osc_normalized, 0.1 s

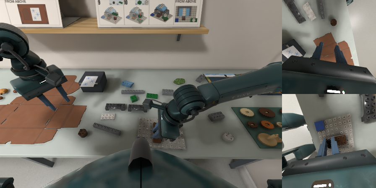R 297 -58 48, 2 29 -96, 100 -8 0, 14. L 359 291 156, 0 0 -100, -79 62 0, 38. Base. Head 0 46. Camera 110 0 454, 70 0 -72, 0 -100 0

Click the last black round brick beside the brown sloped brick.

[0.000, -0.002, -0.017, 0.000, 0.000, 0.000, 1.00, 0.000, 0.000, 0.000, 0.000, 0.000, 0.000, 0.30, 0.000, 0.000, 0.000, 0.000, 0.000]
